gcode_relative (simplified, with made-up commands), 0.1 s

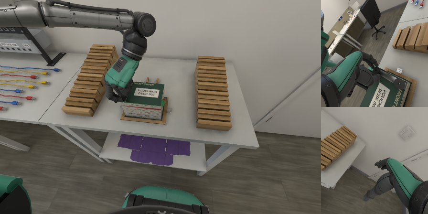R 403 -404 258, 1 1 -100, 100 0 1, 96, tips 15 -12 123, 21 106 124, 4 106 125, -13 107 122, -28 104 102. L 428 188 128, -1 1 -100, 79 -61 -1, 25, tips 16 -27 124, 25 -67 125, 6 -68 125, -11 -43 56, -22 -42 51. Base. Head 8 45. Camera 143 11 463, 59 10 -80, 14 -99 -2

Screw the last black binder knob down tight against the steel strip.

T2 G91 G1 X0.0 Y0.0 Z0.0 A0.0 B0.0 C3.7 S26.2
